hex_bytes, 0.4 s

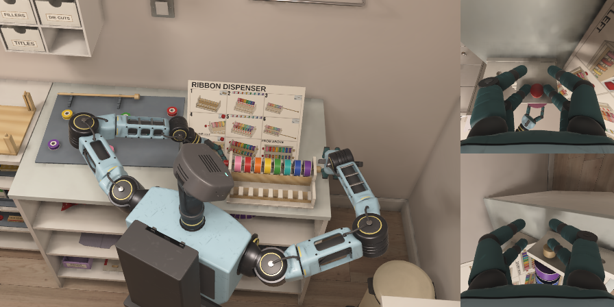R 384 1441 1146, 4 81 59, -6 59 -81, 35, tips 19 -25 131, 19 25 131, -19 25 131, -19 -25 131. L -6 1468 1158, 62 79 -4, 7 0 100, 30, tips 19 23 131, 19 -23 131, -19 -18 134, -19 18 133. Base. Camera 1544, 2 77 64, 100 -2 0

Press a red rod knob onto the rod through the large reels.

8008008008008008008C78007E080080081A8008008208018007E08008038017FE800800800A0B80083B8008007B880080073B8038008C9802800800800
